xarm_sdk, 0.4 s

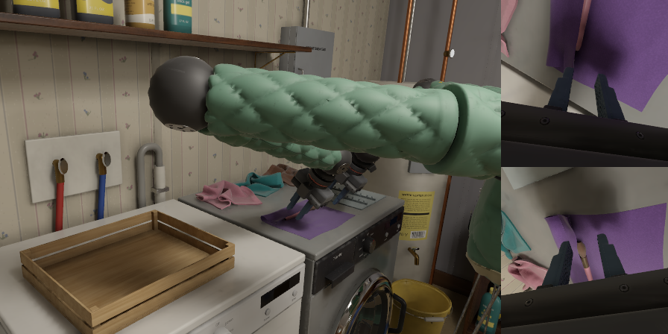R 603 -101 52, 51 0 -86, -86 3 -51, 34. L 608 95 52, 52 0 -86, -86 3 -52, 30. Base. Camera 36 944 449, 64 -72 -26, -74 -67 4
right.set_servo_cartesian([603.1, -100.9, 52.5, -149.2, 1.0, -91.6])
right.set_gripper_position(264)
left.set_servo_cartesian([607.5, 95.3, 52.5, -148.9, 1.0, -91.4])
left.set_gripper_position(230)
base.move(0.0, 0.0, 0.0)

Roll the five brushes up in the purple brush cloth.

right.set_servo_cartesian([621.6, -95.4, 74.4, -163.9, 0.8, -91.8])
right.set_gripper_position(481)
left.set_servo_cartesian([612.0, 124.2, 76.5, -161.2, 0.7, -91.6])
left.set_gripper_position(291)
